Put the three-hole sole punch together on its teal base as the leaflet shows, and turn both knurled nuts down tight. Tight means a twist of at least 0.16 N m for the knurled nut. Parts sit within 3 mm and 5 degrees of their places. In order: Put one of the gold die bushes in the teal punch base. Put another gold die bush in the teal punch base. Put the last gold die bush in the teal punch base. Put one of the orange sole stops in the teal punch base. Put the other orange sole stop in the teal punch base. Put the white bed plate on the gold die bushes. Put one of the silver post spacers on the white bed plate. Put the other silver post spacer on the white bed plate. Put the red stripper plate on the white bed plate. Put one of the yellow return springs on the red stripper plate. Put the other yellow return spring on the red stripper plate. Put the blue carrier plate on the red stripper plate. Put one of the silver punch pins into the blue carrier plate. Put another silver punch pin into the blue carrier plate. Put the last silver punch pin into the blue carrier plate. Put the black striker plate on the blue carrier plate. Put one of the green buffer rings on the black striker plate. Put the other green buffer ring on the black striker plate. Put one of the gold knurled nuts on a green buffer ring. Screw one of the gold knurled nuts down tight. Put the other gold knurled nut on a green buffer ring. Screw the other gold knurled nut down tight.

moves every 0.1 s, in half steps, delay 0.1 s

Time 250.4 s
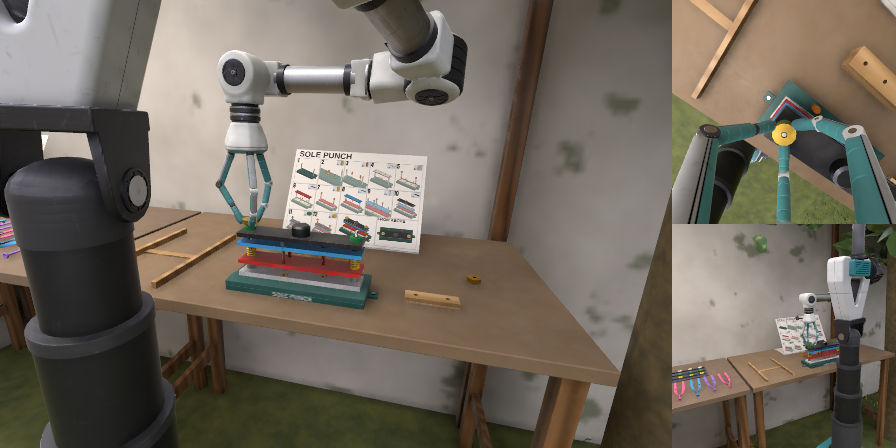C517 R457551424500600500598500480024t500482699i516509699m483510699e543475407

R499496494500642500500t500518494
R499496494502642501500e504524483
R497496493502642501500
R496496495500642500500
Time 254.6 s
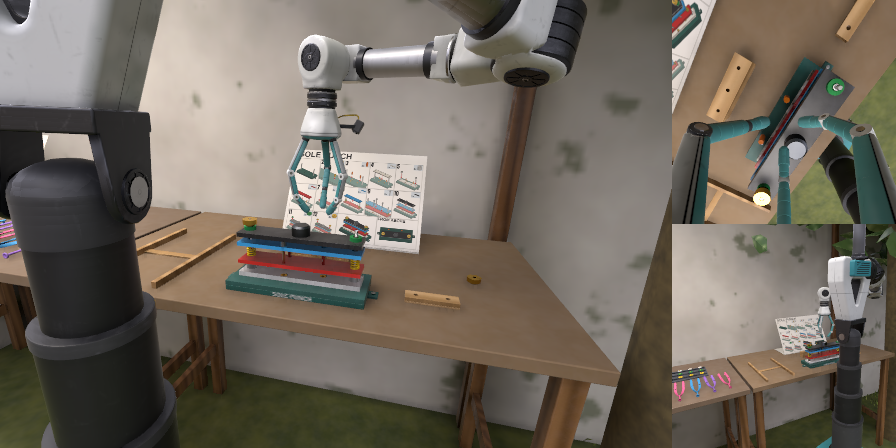C517 R498544426500600500486500401043t500472699i524514700m476514700e570468374

R654532504500412500500
R654532504501410498500
R655530503503410499500
R655530503503410499500
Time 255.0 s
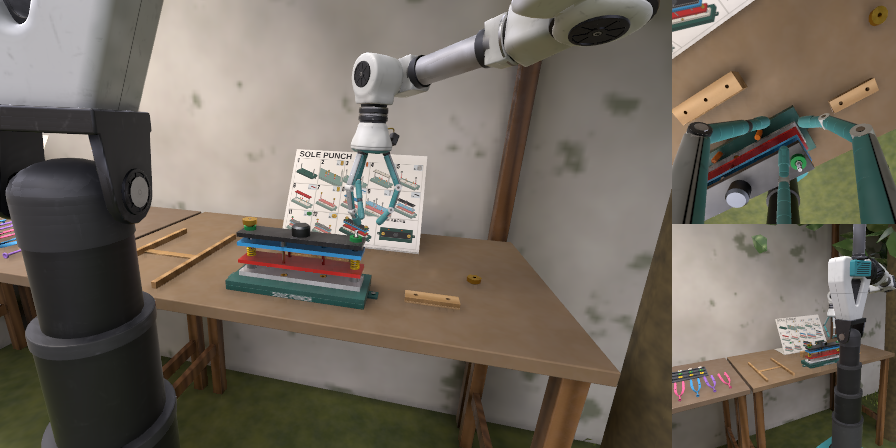C517 R524550427500600499536499407043t500472699i524514700m476514700e577457359

R655530503501412498500
R656532505501412498500
R654534504501412498500
R653538503500412500500
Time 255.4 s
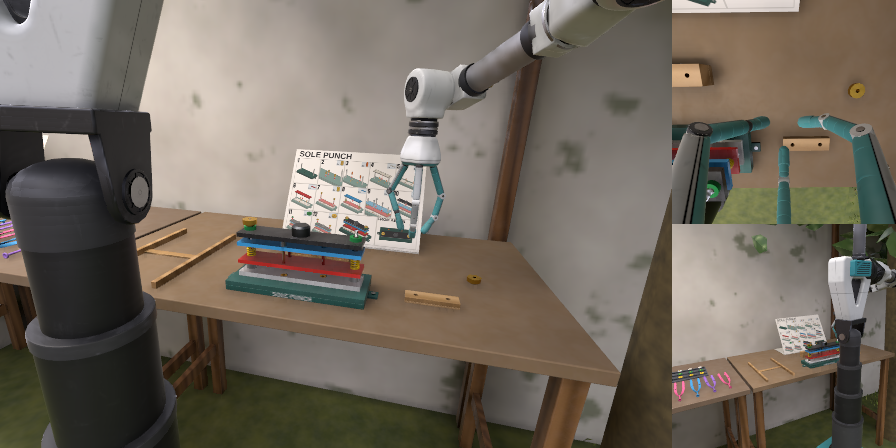C517 R550555428500600500577500436043t500472699i524514700m476514700e579450350

R648548503500414500500
R638556503501420498500
R612568503501434498500
R583572501501448498500
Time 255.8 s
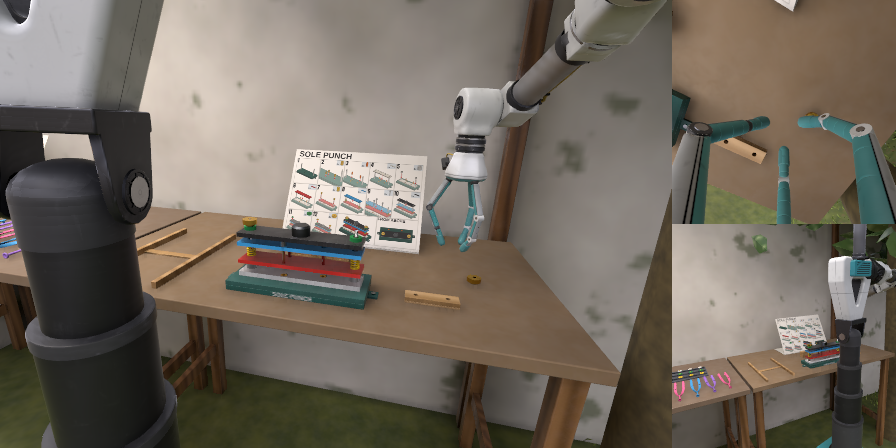C517 R578565429500600499599500485043t500472699i524514700m476514700e579452350

R548568500501466498500
R523556498
R507534497
hold
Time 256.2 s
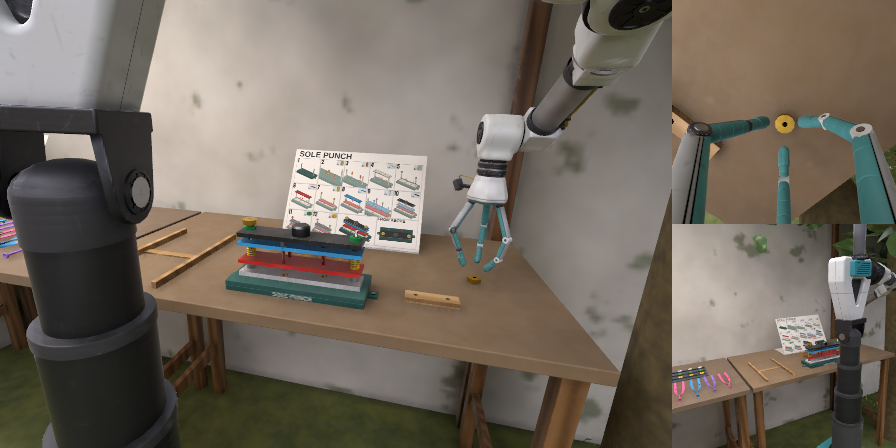C517 R587575430500600499600500503043t500472699i524514700m476514700e578457353

hold
hold
hold
hold
hold
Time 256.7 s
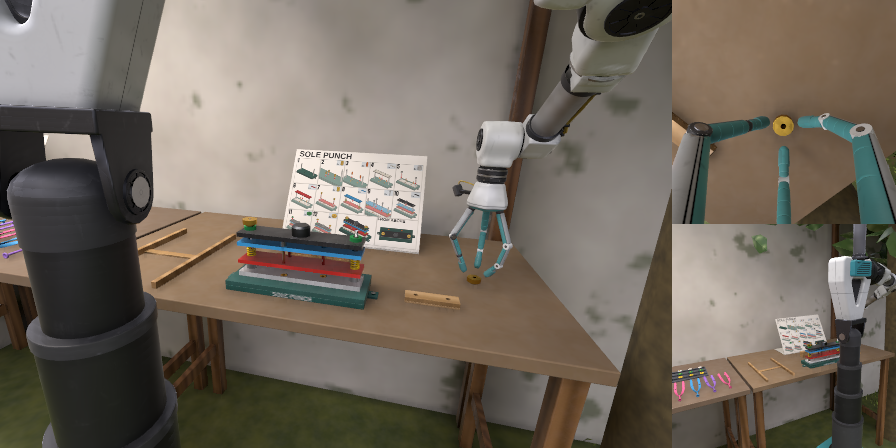C517 R587577430500600500600500504043t500472699i524514700m476514700e578458353

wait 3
R497510498
R497522498
R495532497
R497530498e494518513
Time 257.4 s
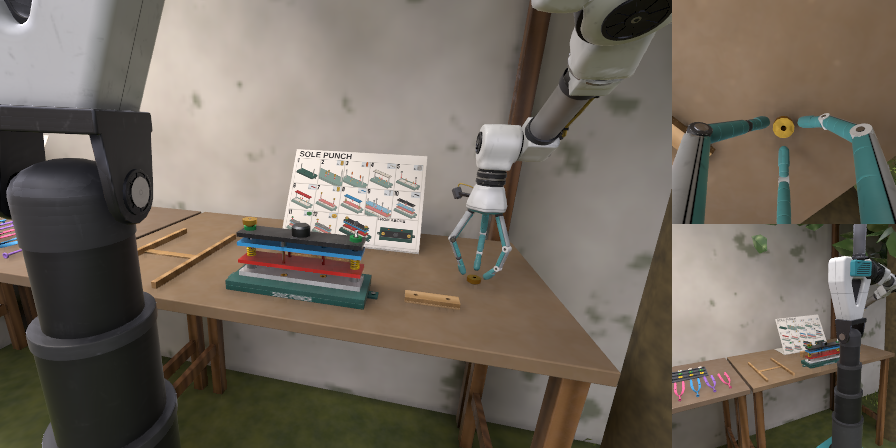C517 R587580430500600500600500504043t500472699i524514700m476514700e578459353

R497520498e495512511
hold
hold
R497498498t500502500i497498500m503498500
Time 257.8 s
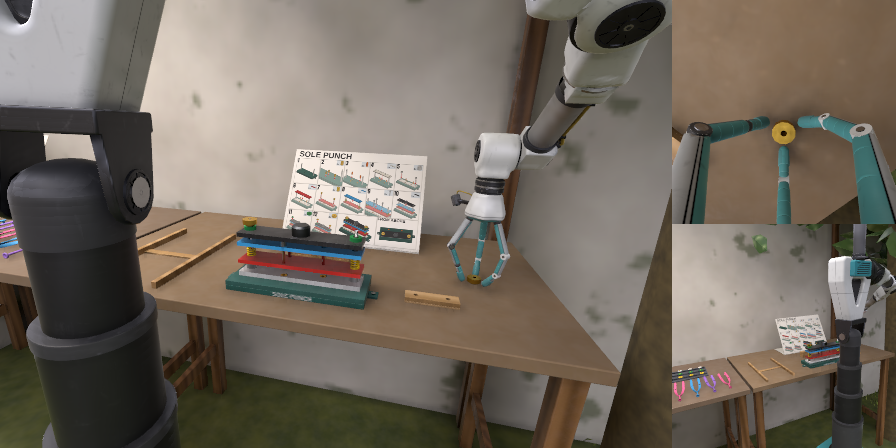C517 R587583430500600500600500504043t500472699i524514700m476514700e577461355

Rt500504500i495497500m505497500
Rt500504500
Rt500504500i495497500m505497500
Rt500504500i495497500m505497500
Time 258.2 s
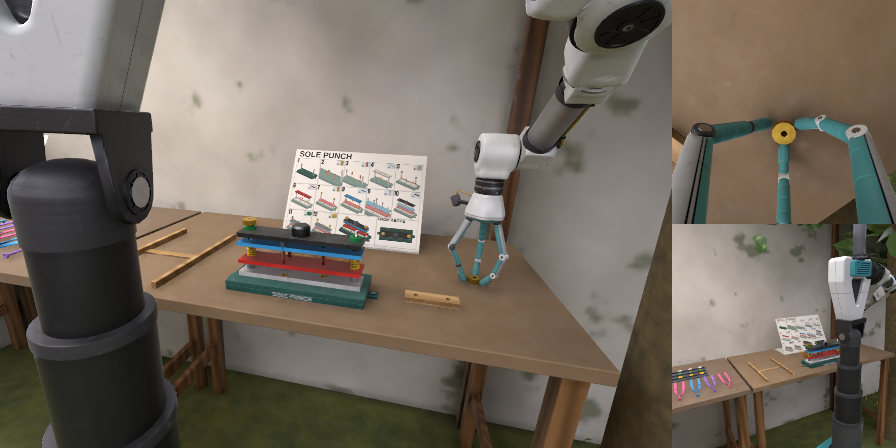C517 R587584429500600500600500504033t500476699i519511700m481511700e577461355

Rt500504500i495497500m505497500
Rt500504500i499500499m500500499
Rt500503499i494497498m506497498
Rt500508497i487492495m514493495
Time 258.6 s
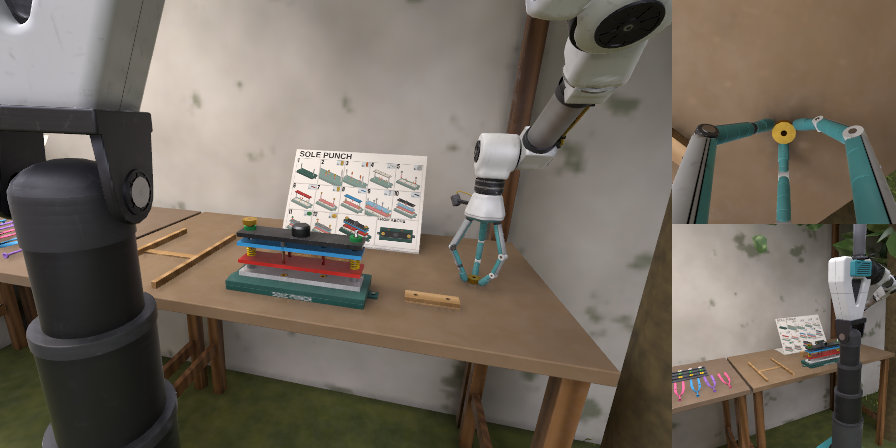C517 R587584429500600500600500504028t500479700i517510700m482510700e577461355

Rt500513495i480488492m521488492
Rt500514495i479488492m521489492
Rt500513496
hold
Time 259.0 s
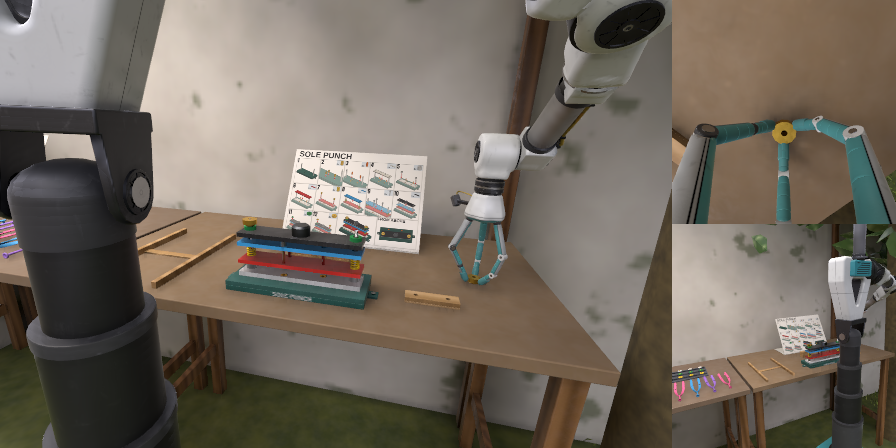C517 R587584429500600500600500504025t500481698i516510699m484509699e577461355

hold
R492476497502498501500
R483454494502494501500
R455430488500480500500
R423416479500464500500
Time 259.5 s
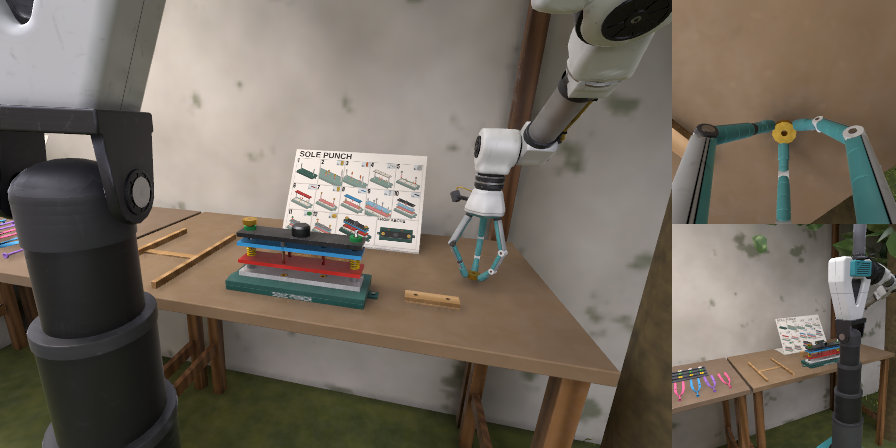C517 R586580429500600500600500506025t500481698i516510699m484509699e577459354

R394412472500440500500
R377416469500422500500
R368422465500410500500
R365428465498406499500
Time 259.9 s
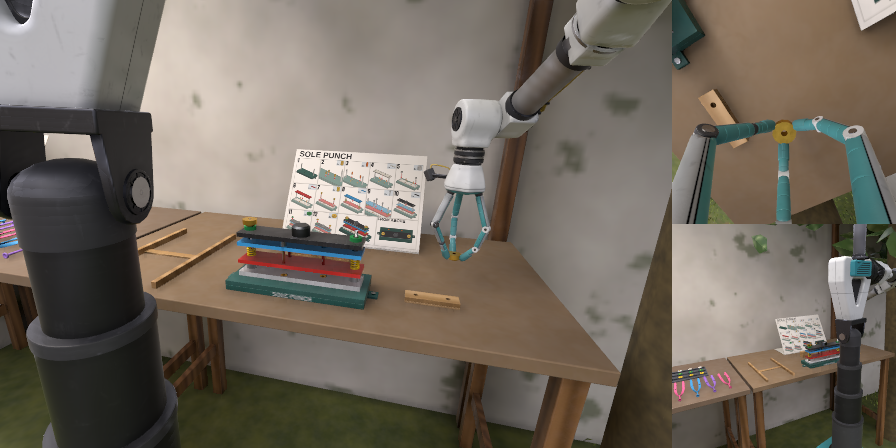C517 R569566425500600501592499539025t500481698i516510699m484509699e579450348

R364430464497404501500m521491493
R362432463497402501500
R362432463499402502500
R364434464499404502500
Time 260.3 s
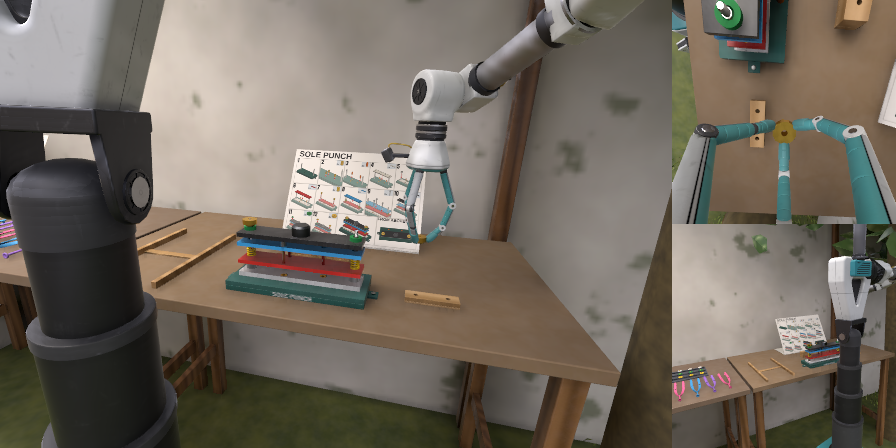C517 R547555419501600501557499582025t500481698i517509699m484509699e580445345

R367436467499404502500
R373444468498408499500
R388456471498422499500
R407470474498440499500
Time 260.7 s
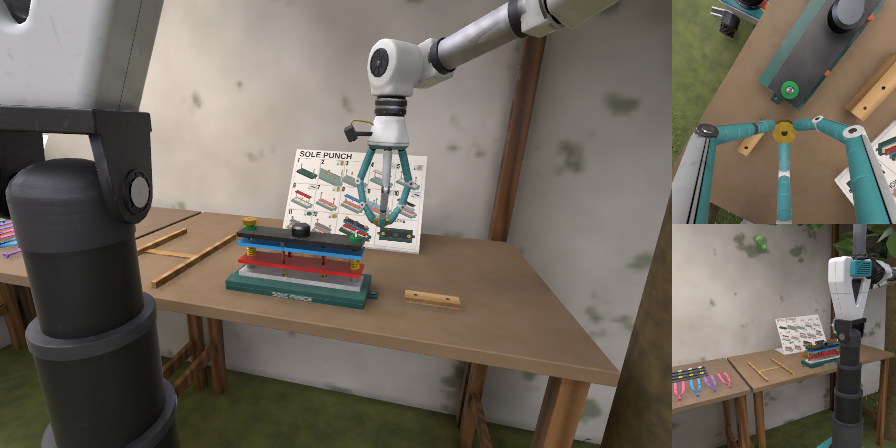C517 R525545414500600501505499600025t500481698i517509699m484509699e579447347

R437490483499462502500i479490492
R462508490
R483514494
hold
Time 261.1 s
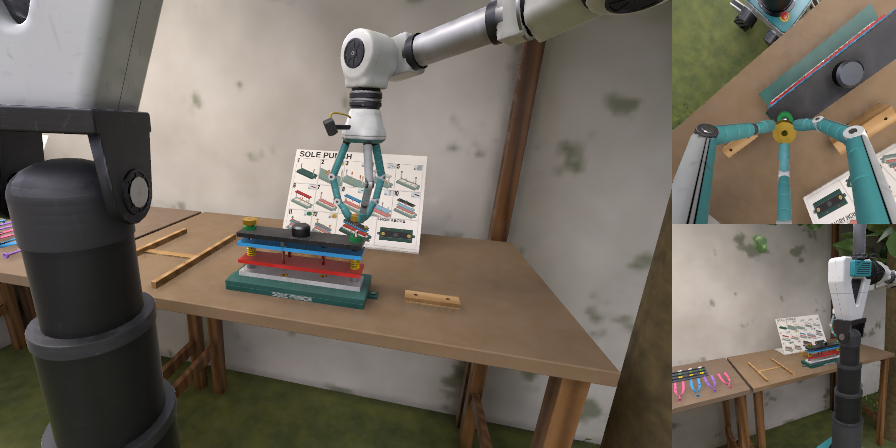C517 R515544411500600500483500599025t500481698i516510699m484509699e579452352

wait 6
R497498498
hold
hold
R497500498
R497504498
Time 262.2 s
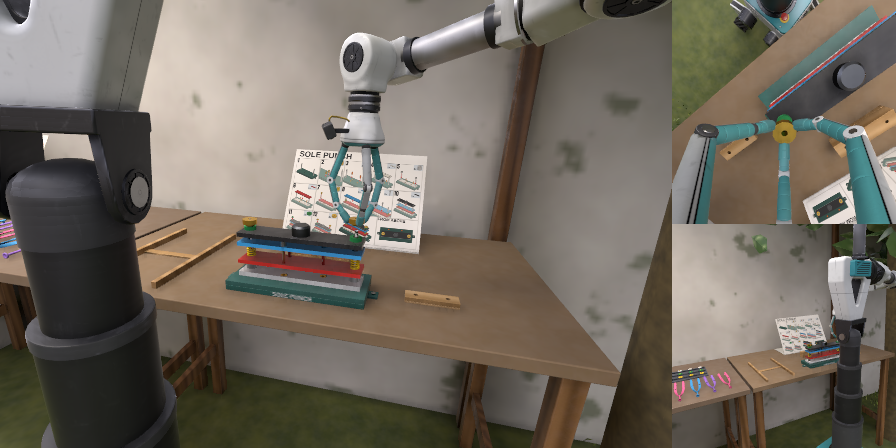C517 R514545411500600500483500599025t500481698i516510699m484509699e578453353

R498510499
R498512499t500511497i478489492m521491492
R498512499
R497512498
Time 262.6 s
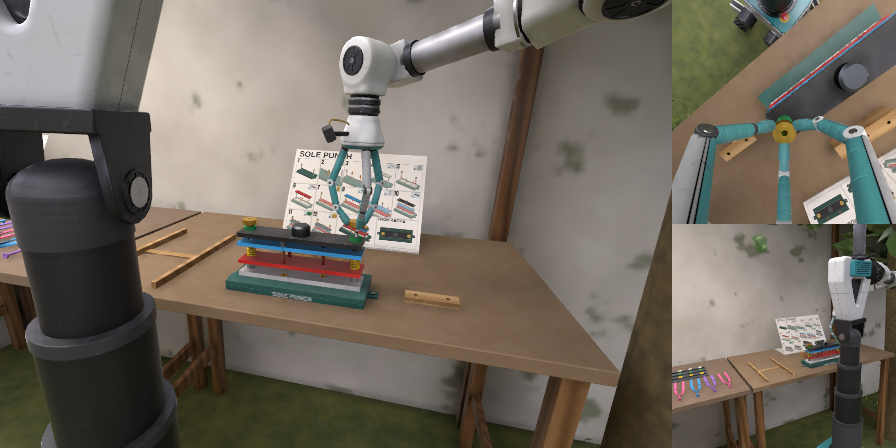C517 R514547411500600500483500599025t500481698i516510699m484509699e578453353

R497512498
R497512498
R497510498
hold
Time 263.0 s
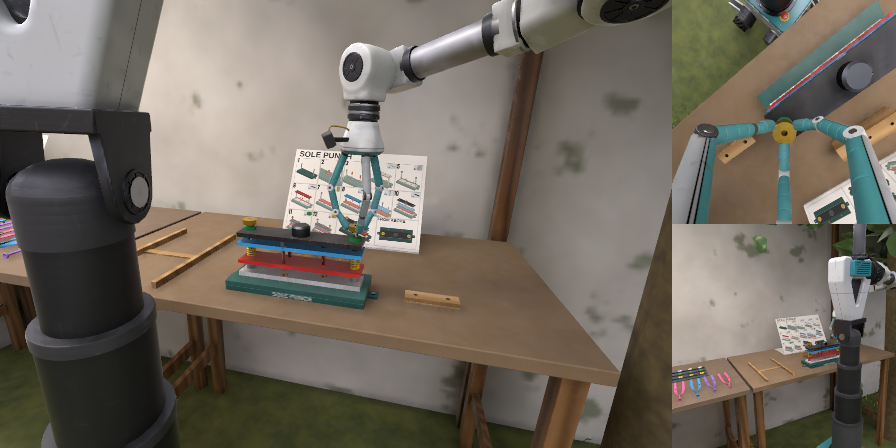C517 R514549411500600500483500599025t500481698i516510699m484509699e578454354

hold
hold
R497500498500528500500
R497500498500560500500
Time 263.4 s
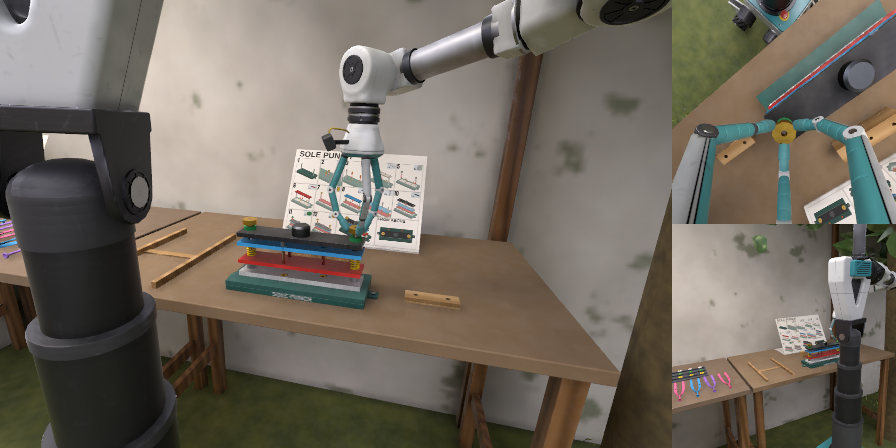C517 R515550411500600500484500599025t500481698i516510699m484509699e578454354

R497498498500600500500
R497498498500626500500
R497500498500644500500
R497500498500650500500
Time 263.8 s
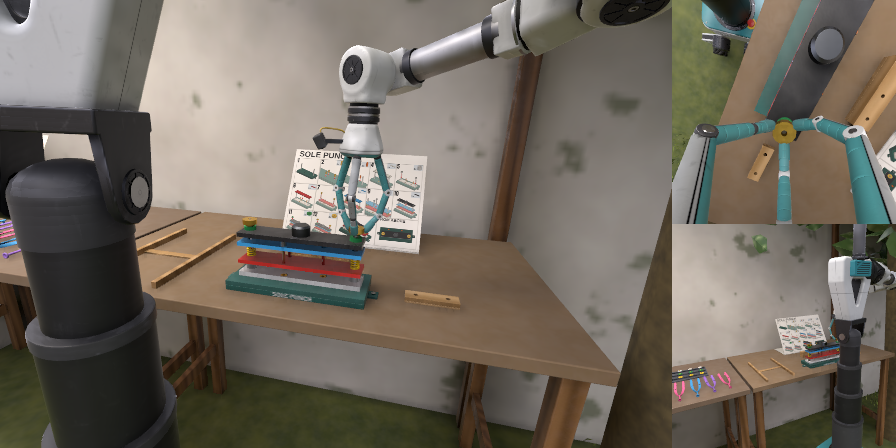C517 R515550411500600500539500592025t500481698i516509699m484510699e578455354

R497500498500652500500e501492498
R497498498500652500500
R496498500500652500500i477491492m521491492
R497500498500652500500
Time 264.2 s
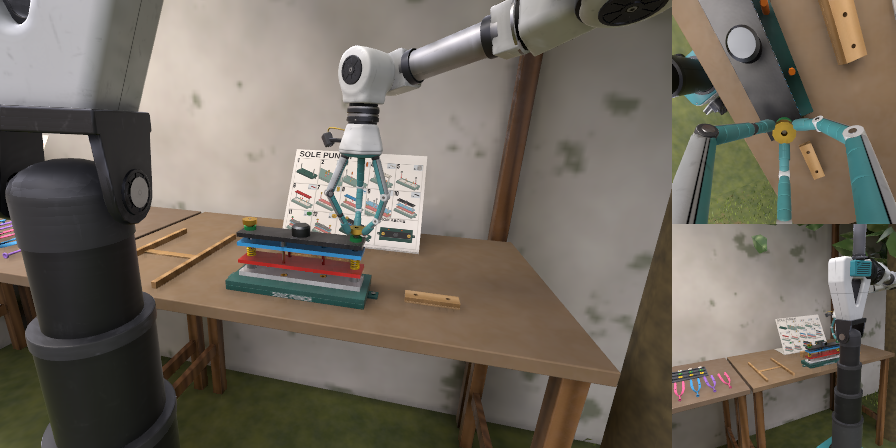C517 R514550411500600500596500529025t500481698i517509699m485510699e578455354

R497500498500652500500
R498500499502652501500
R498500499502652501500
R498498499500652500500
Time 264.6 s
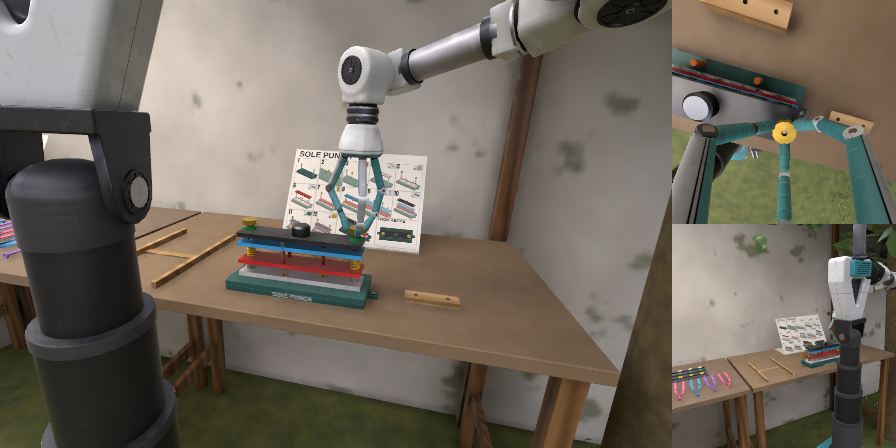C517 R514550411500600500584500445025t500481698i517510699m485510699e578455354

R498498499500652500500
R498500499500652500500
R498500499500652500500
R498500499500652500500
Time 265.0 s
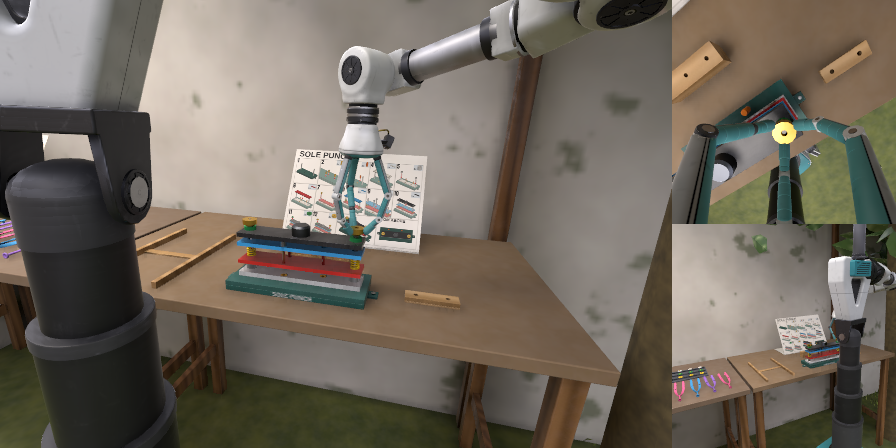C517 R514550411500600500512500401025t500481698i516510699m485510699e578455354

R498500499500652500500
R499500497500652500500
R498498496500652500500
R498498496500652500500
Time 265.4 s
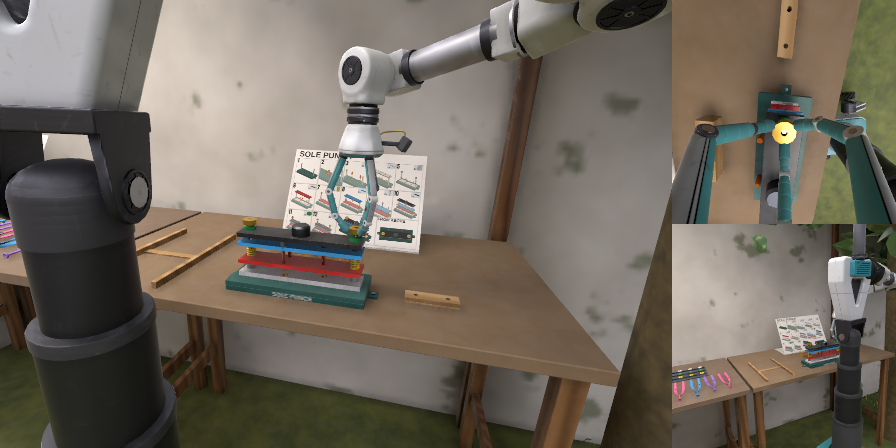C517 R514550411500600500431500427025t500481698i516510699m485510699e578456354

R498500496500652500500
R498500496500650500500e502488497
R498498496501632498500
R498498496500610500500
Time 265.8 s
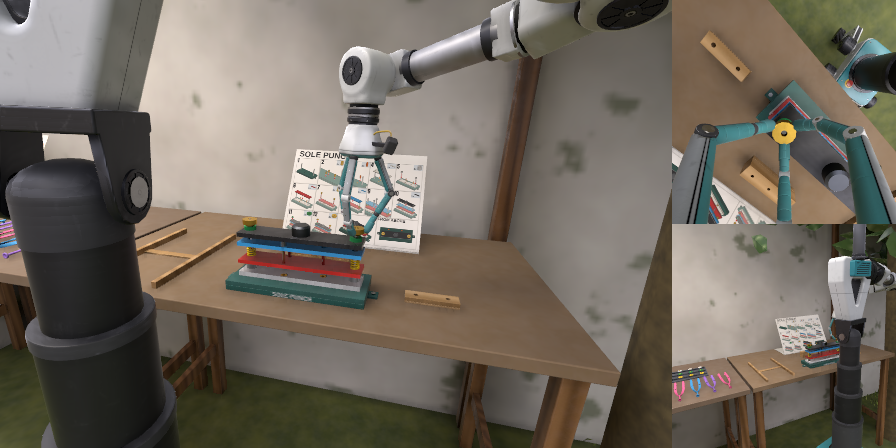C517 R514550411500600500400500505025t500481698i516510699m484510699e578456353

R498500496500570500500
R497498498500536500500
hold
hold
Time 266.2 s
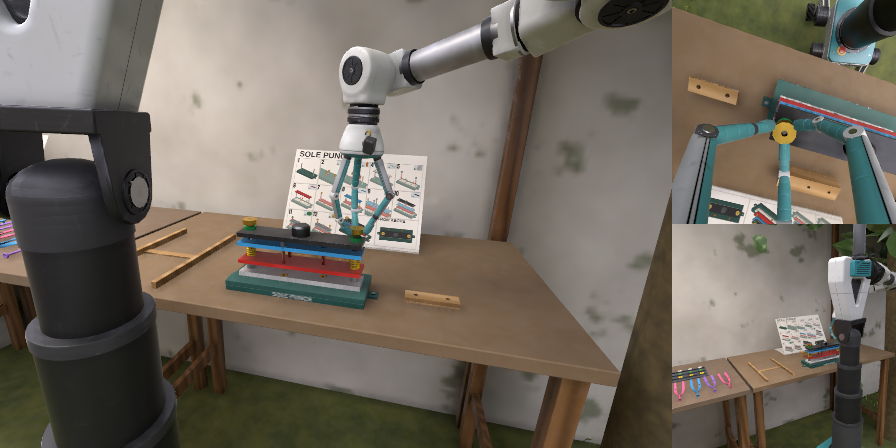C517 R515550411500600500410500544025t500481698i516510699m484510699e578455354

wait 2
Rt500505499i488495497m511495497
Rt500501500i500500501m500500501
Rt500499500i501501500m499501500
R497500498500494500500t500499500i501501500m499501500
R497500498500470500500t500498499i501501499m499501499
R497498498500440500500t500498500i502501500m499501500
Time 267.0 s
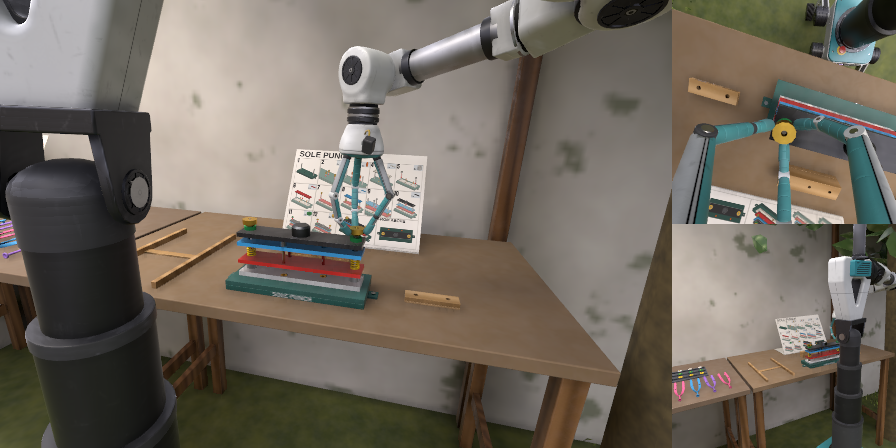C517 R514550411500600500410500543029t500479699i518511700m482511700e578455354

R497498498500404500500t500498500i502501500
R497498498500376500500t500500501m499501500
R498498499501360498500i502501500m498501500
R498498499501352498500t500500501
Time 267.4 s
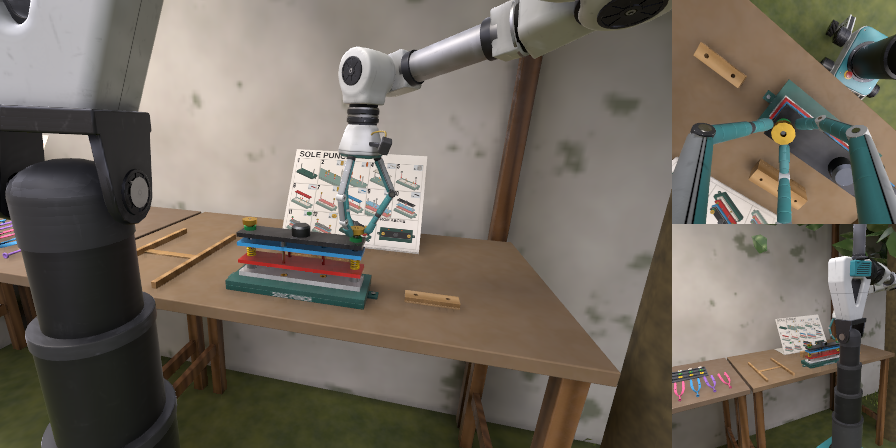C517 R514550411500600500400500498033t500477699i520512700m481512700e578455354

R498496499501350498500t500499500
R497496498500350500500t500498500
R497498498500350500500
R497498498500350500500
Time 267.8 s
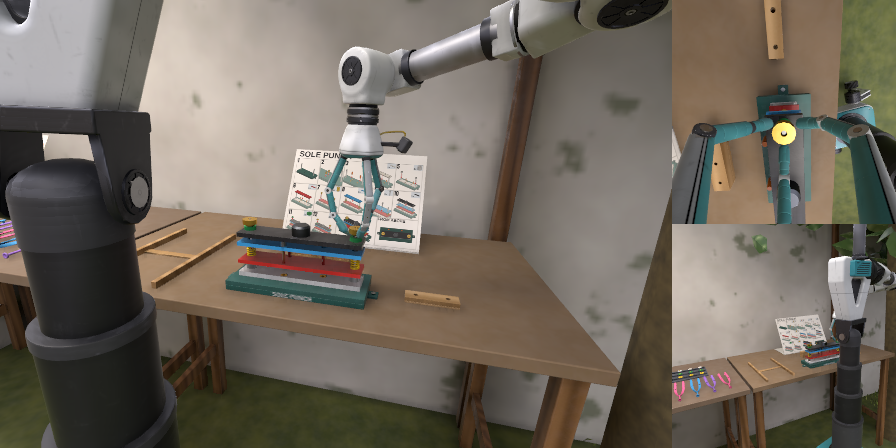C517 R514550411500600500436500423036t500476699i521513700m479512700e578455354

R499498497501350498500
R498498499501350498500
R497498498501350498500
R497498498498350499500
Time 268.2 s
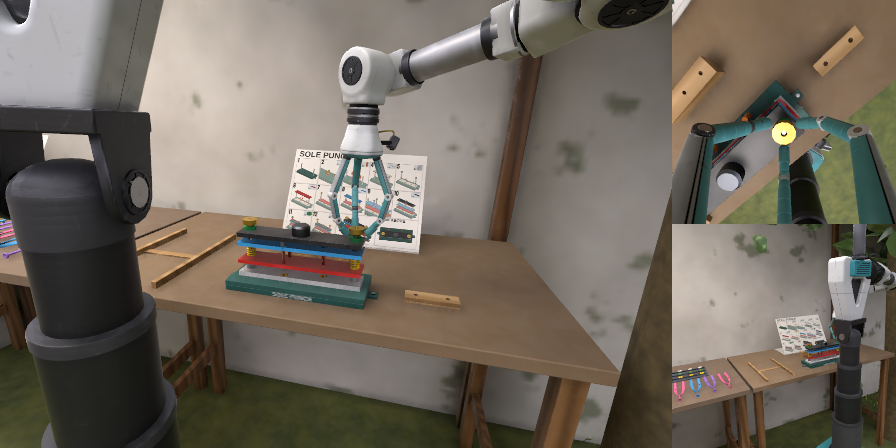C517 R514550411500600500527500404036t500475699i521513700m479512700e578455354

R497498498498348499500
R498498499500348500500
R498498499500350500500
R499496497500350500500
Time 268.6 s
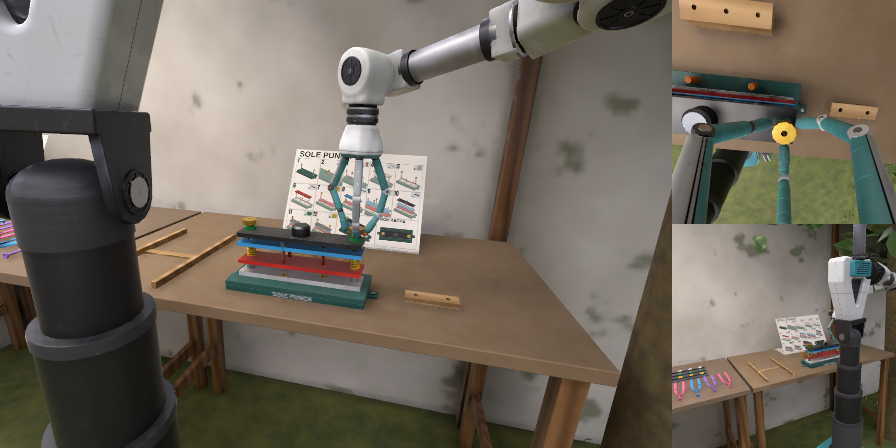C517 R514550411500600500586500449036t500475699i521513700m479512700e578456354

R497496498500350500500
R497498498500350500500
R497498498500350500500
R497498498500350500500
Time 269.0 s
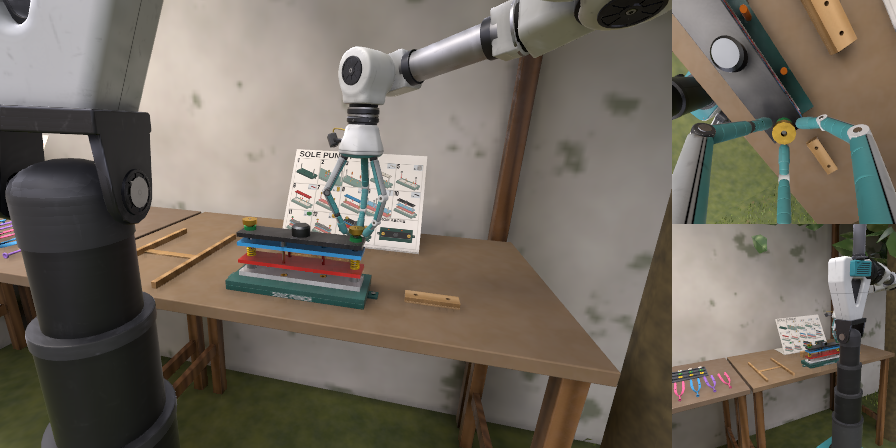C517 R514550411500600500595500532036t500475699i521513700m479512700e578455354

R497498498500350500500e501488498
R497498498500352500500t500502500i497498500m503498500
R498498499501368498500t500505500i495497500m505497500
R499498497501392498500
